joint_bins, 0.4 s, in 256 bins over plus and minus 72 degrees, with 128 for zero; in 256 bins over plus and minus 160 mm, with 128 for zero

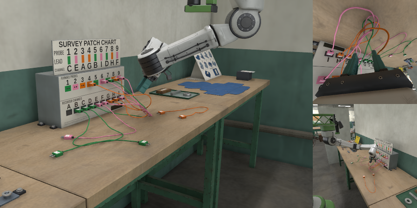R joints -30 64 83 100 -31 -115 -107, 835 -77 142, 36 46 -81, -79 62 0, 42. Torso joints 531. Base. Camera -16 1195 449, 50 -83 -24, -86 -52 2

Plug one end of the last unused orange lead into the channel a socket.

159 133 139 102 107 129 81 113 127 128 128 128
